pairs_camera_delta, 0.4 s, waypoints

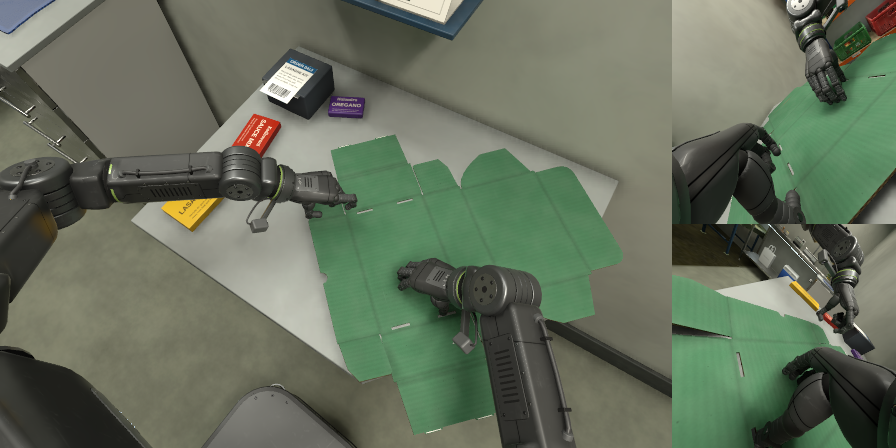R 154 131 750, 8 45 89, -79 -51 34, 70, tips 12 -1 105, 17 82 106, 4 82 105, -10 83 102, -23 83 88. L -2 -21 803, 35 41 84, -93 24 27, 30, tips 13 -10 91, 13 -68 91, 5 -37 63, -8 -34 56, -18 -33 50. Base. Camera 751, -8 -46 -89

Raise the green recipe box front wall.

R: position x=+2 y=+1 z=+0 rotation rx=+3.3 ry=-3.3 rz=+1.5 grip=+3 thumb thumb_x=+0 thumb_y=-4 thumb_z=-1 index index_x=+0 index_y=+0 index_z=+0 middle middle_x=+0 middle_y=+1 middle_z=+0 ring ring_x=+0 ring_y=+0 ring_z=+0 little little_x=+0 little_y=+0 little_z=+0 | L: position x=-5 y=-74 z=+65 rotation rx=-0.1 ry=+0.5 rz=+2.8 grip=-1 thumb thumb_x=+0 thumb_y=+0 thumb_z=+0 index index_x=+0 index_y=+0 index_z=-1 middle middle_x=+0 middle_y=+0 middle_z=+0 ring ring_x=+0 ring_y=+0 ring_z=+0 little little_x=+0 little_y=+0 little_z=+0 | base forward=+0 left=+0 turn_left=+0.0
